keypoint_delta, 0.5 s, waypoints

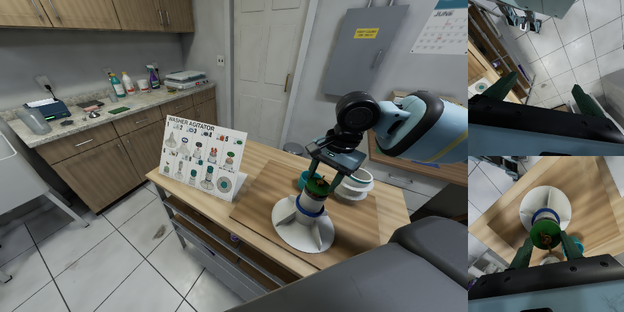R 254 332 318, -1 100 1, -57 -1 82, 54. L -332 140 17, 0 100 0, -96 0 -30, 110. Base. Head -17 37. Camera 564, 0 60 80, 100 0 0

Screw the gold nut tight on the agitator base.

R500500500532499574471501427 L500500500 B500500500
